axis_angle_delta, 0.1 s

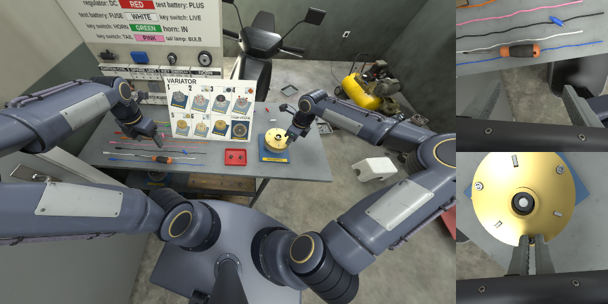R 504 -131 108, 0 1 -100, 92 -39 0, 7. L 273 403 202, 0 0 -100, -3 -100 0, 80. Base. Head 17 59. Camera 37 21 675, 50 15 -85, 29 -96 0

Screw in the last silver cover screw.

right position: 0.0 -0.1 0.0; rotation: -0.02 0.00 -1.00 31.4; gripper: 0.0
left position: 0.0 0.0 0.0
base: 0.0 0.0 0.0
